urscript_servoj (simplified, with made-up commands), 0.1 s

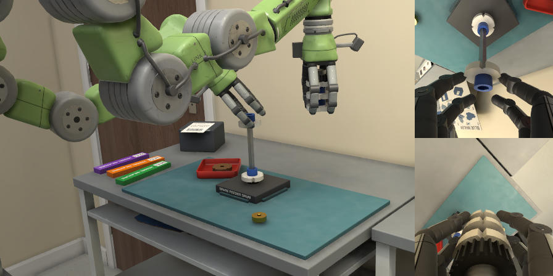R joints -2 24 71 17 120 148 -103, 611 -176 1116, 0 0 -100, -70 -71 0, 37, tips 18 -26 146, 18 26 146, -18 26 146, -18 -26 146. L joints -13 -5 54 75 53 -109 -81, 597 -3 1080, 45 -43 -78, 69 72 1, 48, tips 18 29 147, 18 -35 147, -18 -20 146, -18 20 146. Torso joints 802. Base. Camera -279 -789 1353, 65 71 -27, 72 -69 -7
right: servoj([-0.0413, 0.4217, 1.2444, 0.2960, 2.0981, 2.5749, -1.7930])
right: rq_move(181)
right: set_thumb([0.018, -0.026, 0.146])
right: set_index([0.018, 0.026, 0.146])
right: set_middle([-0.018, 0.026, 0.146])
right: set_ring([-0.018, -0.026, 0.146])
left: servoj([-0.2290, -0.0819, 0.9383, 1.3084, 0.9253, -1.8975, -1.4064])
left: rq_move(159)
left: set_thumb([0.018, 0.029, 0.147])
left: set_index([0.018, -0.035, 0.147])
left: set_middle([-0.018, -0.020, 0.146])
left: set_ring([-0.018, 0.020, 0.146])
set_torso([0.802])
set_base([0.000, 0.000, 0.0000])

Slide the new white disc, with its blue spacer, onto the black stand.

right: servoj([-0.0413, 0.4236, 1.2434, 0.2952, 2.0978, 2.5751, -1.7931])
right: rq_move(211)
right: set_thumb([0.017, -0.009, 0.140])
right: set_index([0.022, 0.002, 0.138])
right: set_middle([-0.014, 0.003, 0.138])
right: set_ring([-0.014, -0.003, 0.138])
left: servoj([-0.2297, -0.0866, 0.9066, 1.3081, 0.9037, -1.8544, -1.4381])
left: rq_move(189)
left: set_thumb([0.018, 0.024, 0.146])
left: set_index([0.018, -0.026, 0.146])
set_base([0.000, 0.000, 0.0001])
